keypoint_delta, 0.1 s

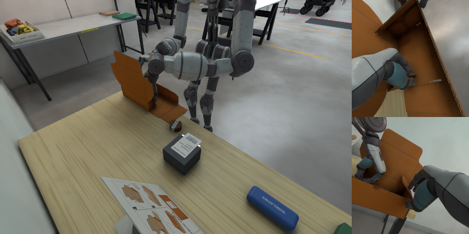R -234 549 1031, -37 77 -52, -59 -63 -51, 38, tips 21 30 152, 29 89 154, 6 89 154. L -152 620 814, 20 94 -29, 88 -30 -37, 0, tips 23 -45 153, 30 -63 152, 5 -61 152. Base. Camera 643, -1 67 74, 100 2 0

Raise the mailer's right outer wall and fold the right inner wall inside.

R497501496514512512494493493t500488501i500509501m500510501 L501513502503497496503498496t502467487i499515494m501506496 B500500500
